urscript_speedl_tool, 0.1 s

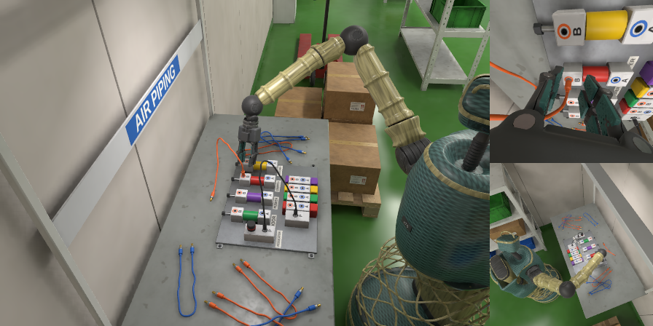R -32 976 1186, -13 93 -35, 89 -4 -46, 38. Base. Camera 1078, -3 64 77, 100 4 0

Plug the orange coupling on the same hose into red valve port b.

speedl(in_tool([0.006, 0.001, -0.135, -0.36, 0.35, 0.88]), a=5)
rq_move(187)
set_base([0.000, 0.000, 0.00])
